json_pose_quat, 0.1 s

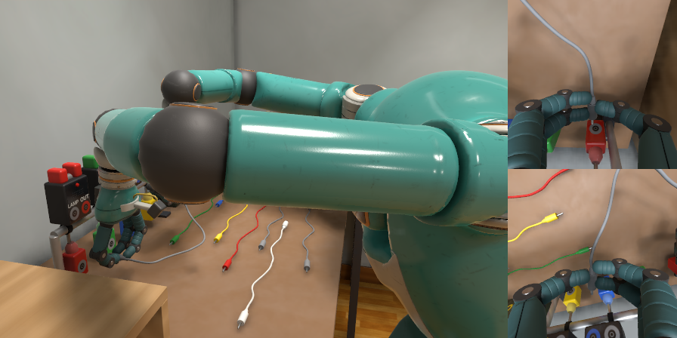R 514 -161 112, 14 -8 -99, 56 83 1, 3, tips 0 -11 129, 12 8 129, -12 10 130. L 587 -6 59, 11 -5 -99, 34 94 -1, 3, tips 0 11 129, 12 -9 129, -12 -10 131. Base. Camera 368 627 414, -3 -96 -29, -100 3 0
{"right": {"position": [0.514, -0.161, 0.112], "rotation": [0.077, 0.290, 0.954, -0.021], "gripper": 0.003, "thumb": [0.000, -0.011, 0.129], "index": [0.012, 0.008, 0.129], "middle": [-0.012, 0.010, 0.130]}, "left": {"position": [0.587, -0.006, 0.059], "rotation": [0.057, 0.172, 0.983, -0.017], "gripper": 0.003, "thumb": [0.000, 0.011, 0.129], "index": [0.012, -0.009, 0.129], "middle": [-0.012, -0.010, 0.131]}, "base": [0.000, 0.000, 0.000]}

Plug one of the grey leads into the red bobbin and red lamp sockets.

{"right": {"position": [0.519, -0.162, 0.114], "rotation": [0.082, 0.290, 0.953, -0.019], "gripper": 0.000, "thumb": [0.000, 0.004, 0.119], "index": [0.012, -0.003, 0.123], "middle": [-0.012, -0.004, 0.122]}, "left": {"position": [0.599, -0.010, 0.041], "rotation": [0.059, 0.172, 0.983, -0.017], "gripper": 0.000, "thumb": [0.000, -0.004, 0.119], "index": [0.012, 0.003, 0.123], "middle": [-0.012, 0.004, 0.122]}}
